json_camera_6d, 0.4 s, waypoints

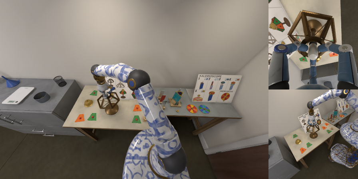R -233 46 752, 0 66 75, -78 47 -41, 28, tips 0 -24 132, 19 11 131, -19 10 130. Base. Camera 833, 0 -66 -75
{"arm": {"position": [-0.233, 0.046, 0.752], "rotation": [0.622, 0.588, -0.517, -0.783, 0.468, -0.410], "gripper": 0.028, "thumb": [0.000, -0.024, 0.132], "index": [0.019, 0.011, 0.131], "middle": [-0.019, 0.010, 0.130]}, "base": [0.000, 0.000, 0.000]}

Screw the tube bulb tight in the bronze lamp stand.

{"arm": {"position": [-0.231, 0.047, 0.750], "rotation": [0.999, -0.037, 0.032, 0.049, 0.748, -0.662], "gripper": 0.029, "thumb": [0.000, -0.025, 0.131], "index": [0.019, 0.010, 0.131], "middle": [-0.019, 0.010, 0.130]}, "base": [0.000, 0.000, 0.000]}
